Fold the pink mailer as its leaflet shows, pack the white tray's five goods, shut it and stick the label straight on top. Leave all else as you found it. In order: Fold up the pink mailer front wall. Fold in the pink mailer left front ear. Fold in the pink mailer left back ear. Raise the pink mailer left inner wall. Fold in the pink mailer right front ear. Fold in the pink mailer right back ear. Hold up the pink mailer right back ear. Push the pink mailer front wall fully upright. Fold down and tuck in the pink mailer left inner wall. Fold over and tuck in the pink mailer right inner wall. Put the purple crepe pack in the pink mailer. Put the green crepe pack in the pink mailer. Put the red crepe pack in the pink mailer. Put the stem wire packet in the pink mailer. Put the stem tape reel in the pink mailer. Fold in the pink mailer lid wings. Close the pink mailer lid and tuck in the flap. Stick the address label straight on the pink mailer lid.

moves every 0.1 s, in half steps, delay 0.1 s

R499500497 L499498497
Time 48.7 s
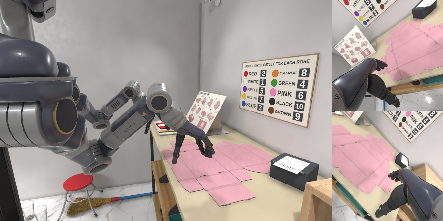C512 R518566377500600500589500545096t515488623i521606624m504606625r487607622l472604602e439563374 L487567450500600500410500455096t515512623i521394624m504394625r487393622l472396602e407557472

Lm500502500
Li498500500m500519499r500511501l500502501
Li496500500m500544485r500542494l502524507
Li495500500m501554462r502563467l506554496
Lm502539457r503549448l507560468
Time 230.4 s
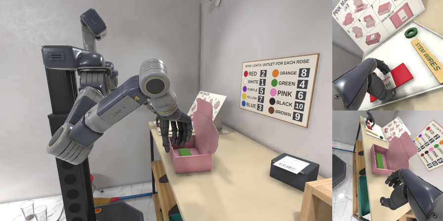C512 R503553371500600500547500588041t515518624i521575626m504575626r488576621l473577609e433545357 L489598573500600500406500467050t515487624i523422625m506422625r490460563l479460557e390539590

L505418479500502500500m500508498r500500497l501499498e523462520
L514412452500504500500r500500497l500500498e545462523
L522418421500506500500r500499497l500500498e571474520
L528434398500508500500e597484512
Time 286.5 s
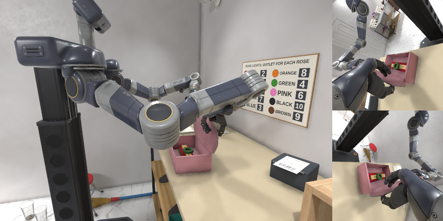C512 R545555405513594531425489565033t515523624i524571625m506571625r490540566l478539559e495529344 L536554480520594472559511580033t515478624i524429625m506429625r490459566l478461559e476532535

R498500500 L498500500
hold
hold
Rt500504500i500496500m500495500 Lt500495500i500505500m500505500
hold
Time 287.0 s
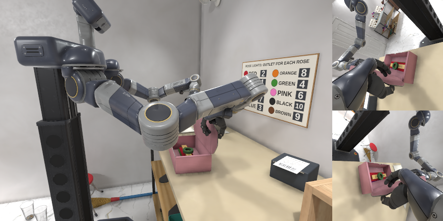C512 R545557405513594531425489565033t515523624i524571625m506571625r490540566l478539559e494529344 L536557480520594472558511580033t515478624i524429625m506429625r490459566l478461559e476533535

Rt500504500i500495500m500495500 Li500505500m500505500
Rt500503500i500496500m500495500 Lt500496500i500505500m500505500
Rt500503500i500496500m500495500 Lt500496500i500505500m500505500
Rt500503500i500495500m500495500 Lt500496500i500505500m500505500
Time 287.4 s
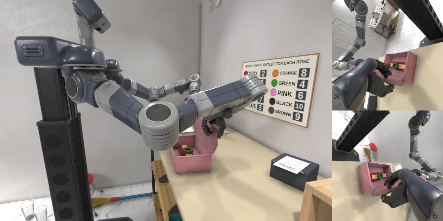C512 R545557405513594531425489565022t515527624i524565625m506564625r490540566l478539559e494529344 L536557480520594472558511580022t515473624i524436625m506435625r490459566l478461559e476533535

Rt500504500i500495500m500499500 Lt500501500i500505500m500506500
Rt500499500i500495500 Lt500501500i500505500m500501500
Ri500495500 Li500505500
Ri500495500 Li500505500m500499499
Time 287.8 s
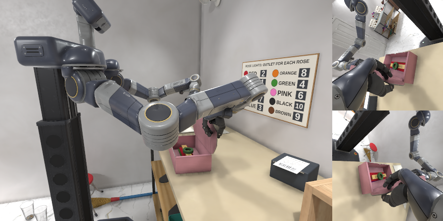C512 R545557405513594531425489565017t515529624i524560625m506562626r490540566l478539559e494529344 L536557480520594472559511580016t515472625i524441625m506440626r490459566l478461559e476533535

Ri500495500 Li500506500
Ri500495500 Lt501493499i499502499m500504499
Rt500505499i499498499m500497499 Lt502482495i498506497m499509497r500500498l500500498
Rt501514497i498495498m500492497r500500498l501500498 Lt503474491i497509495m499513494r500500497l501500497
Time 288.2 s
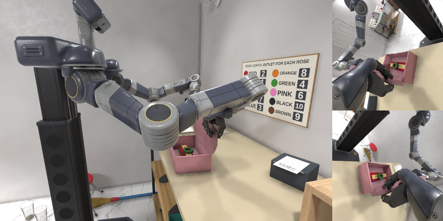C512 R545557405513594531425489565015t515528624i524553626m506562626r490540566l478539559e494529344 L536557480520594472558511580012t515471624i524448625m506439625r490459566l478461559e476533535

Rt501514497r500500497 Lm499514493
Rl501501497 Lt502479491i498507496m499516492r500500497l501499497
R494498501502502500500t501510497i500497499m499492497r500500497 L494498497498498502500t503480492r500500497
R486498502504506504500t502512496i499496498m499490496r500500497l501500498 L487498494496494504500t503479492i499508497m499516493l500500498
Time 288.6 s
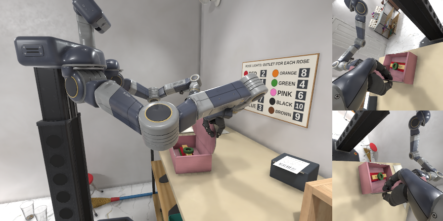C512 R545557405513594531425489565005t515534623i522549624m507560625r490540563l479539557e494529344 L536557480520594472559511580001t515463623i522452623m506441625r490460562l479460556e476533535

R479498506507508507500t502515494i499495497m499489495r500500497l500500498 L481498492494492503500r500500497l500500498
R479498506507506507500t502518493i499495497m499489494r500500497l500500498 L481498492491492505500t503478491i498509496m500515493l500500498
R481498506507506507500t503520492i499494497m499489494l500500498 L483498492491494505500
R481498508507506507500t503521491r500501497l500501498 L483500490491494505500t502477491i498510496r500499498l500499498
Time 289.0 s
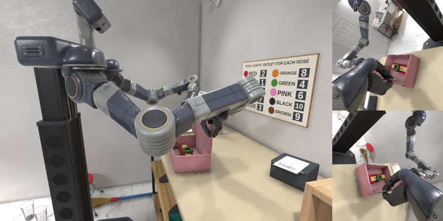C512 R542557405511593534428484567002t515535623i522547623m506558624r490540560l479540555e492532342 L534557478519593470555515582000t515464623i523453623m505444625r490460559l479460553e473536536

R483500508509510507500t503522491i498492497m500487494l500501498 L485500490489490505500
R487500507511516507500t502521492 L489500491485484504500i498512495m498509495
R489500509517522510500t502521492i497490496r500501499l500501499 L491502491481478506500i495510495r500499499l500499499e471530507
R489500511521526512500t502523491i496490496m498489495l500501499 L489502489479474508500
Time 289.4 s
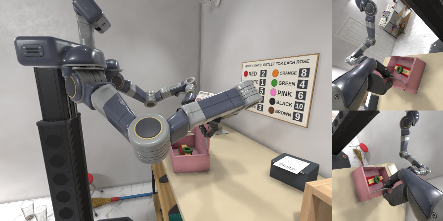C512 R539557406509592539435476572000t516537622i524547623m507555624r490541557l478541552e488536340 L531557477518591464547525585000t516464623i526454624m507447624r490459557l478459551e469541536

R488502513523530513500 L489504487477472509500
R488504513523532513500i496489495r500501499e455546491 L492504485475470509500i496512494r499499499
R486504515523530513500i498486493 L492506485473468507500i496514493
R488504517523530513500 L490506483473470505500
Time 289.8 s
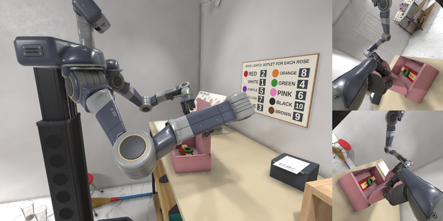C512 R537557408510587549451461578000t515538623i520549625m507554624r490542557l478542551e479545338 L529557474520587454530539587000t516462623i523451625m505447624r490458556l478458551e461550537

R488506519525530511500 L490508481475470505500
R488508521525530509500 L493508475473470505500
R489508523523528509500 L495508473475474503500
R491508523519522506500 L495508475480480502500
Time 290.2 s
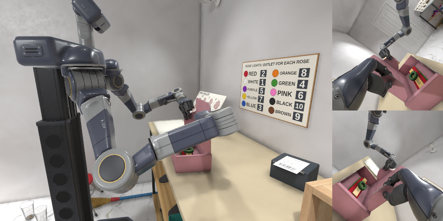C512 R535557411515579560474445579000t514537623i525548624m507554624r490542556l478542551e468557339 L528557471529579446507555583000t515463623i526451624m505447624r490457556l478458551e448562532

R494506519516512504500 L496508479484488502500
Rt506524490m499493496r499501500 L498506484t504476491i492517492m500508496
hold
hold
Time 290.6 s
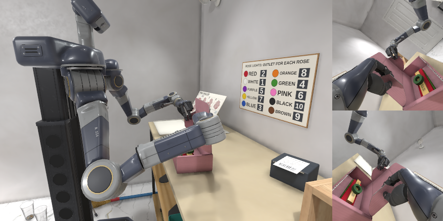C512 R534558414522573564488436576001t513536623i526550625m506553624r490542556l478542551e461563342 L528558469536573442494564577001t513464623i527449625m505448624r490457556l478458551e442568528

Lt506477491i492519490m500507496
R489508511506494497500t507524491i493483492 L491510487495506493500
R476518513508492487500e481518512 L481518488496510485500e481514486
R464530512506490479500 L471530489496512479500
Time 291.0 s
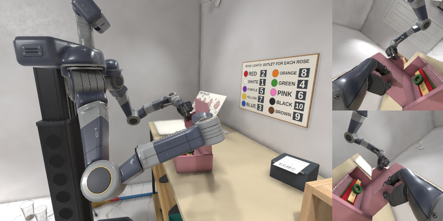C512 R533558414524572565486436576001t513536622i525551625m506553624r489543556l478542551e460563342 L527559468538572442496564577001t513463623i524448625m506448624r490457556l478458551e441568527

R459540509507492477500 L463538488497510475500
R463542510507492477500t509523491i494480490m500494497 L463540486499508476500t509479492
R469538509506492481500 L469536486498508480500
R479530510505492489500t512522492i494479490 L477528487497508488500t512479492i495520490
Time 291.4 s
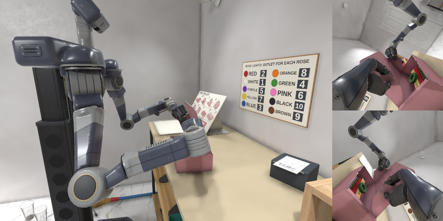C512 R526564414536565567473439574001t510537622i524553626m506553624r489543556l478542551e450570347 L520564468549565442510562578000t510462622i523448625m506448624r490457556l478458551e432574520

R489518509504494496500
R495510509
Rt515522493 Lt514479493i494521490
hold
